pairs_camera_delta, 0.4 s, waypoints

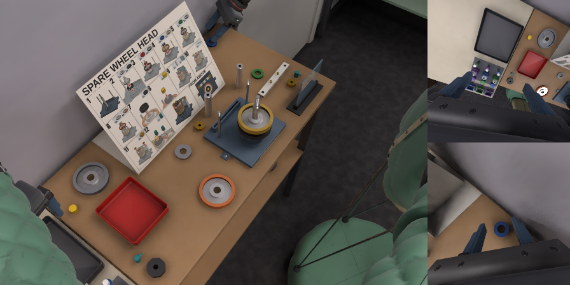R -7 -380 1414, -61 57 55, -29 -81 51, 56. L -324 173 743, 1 53 84, 47 -75 47, 110. Camera 1903, -1 -54 -84

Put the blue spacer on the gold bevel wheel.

R: position x=-1 y=+19 z=+30 rotation rx=+0.2 ry=+0.1 rz=+0.3 grip=-2 | L: position x=+0 y=+1 z=+1 rotation rx=-0.1 ry=+0.0 rz=+0.0
